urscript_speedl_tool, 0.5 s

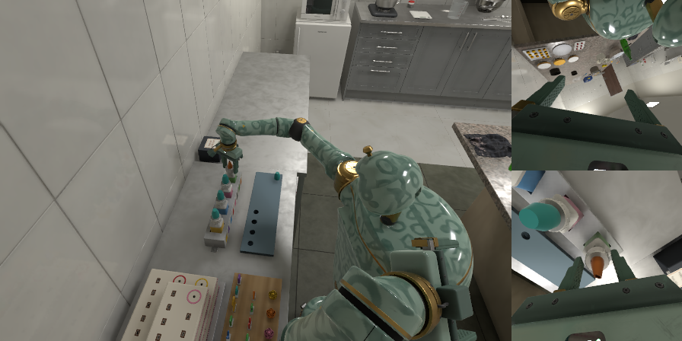R -111 900 958, 0 100 0, -80 0 60, 51. L 281 410 188, 81 48 34, -4 -54 84, 110. Base. Camera 1846, 0 69 72, 100 0 0

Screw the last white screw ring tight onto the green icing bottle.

speedl(in_tool([0.001, 0.000, 0.009, 0.00, 0.00, 0.49]), a=5) # right
rq_move(179) # right
speedl(in_tool([0.000, 0.000, 0.000, 0.00, 0.00, 0.00]), a=5) # left
rq_move(0) # left
set_base([0.000, 0.000, 0.000])
